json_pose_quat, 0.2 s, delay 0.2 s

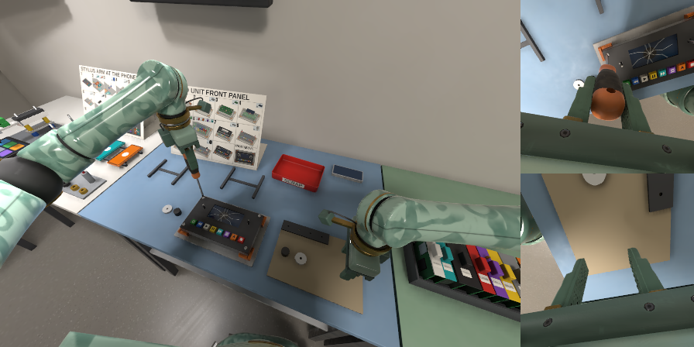R 317 -185 96, -1 0 -100, 97 -25 -1, 52. L 510 243 215, 0 0 -100, -74 -67 0, 31. Base. Camera 140 8 573, 69 7 -72, 10 -100 0
{"right": {"position": [0.317, -0.185, 0.096], "rotation": [0.001, -0.791, -0.612, 0.005], "gripper": 0.052}, "left": {"position": [0.510, 0.243, 0.215], "rotation": [0.001, -0.915, 0.404, 0.001], "gripper": 0.031}, "base": [0.000, 0.000, 0.000]}

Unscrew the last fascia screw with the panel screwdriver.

{"right": {"rotation": [0.001, -0.791, -0.612, 0.004]}, "left": {"position": [0.509, 0.243, 0.208], "rotation": [0.000, -0.986, 0.165, 0.001], "gripper": 0.000}}
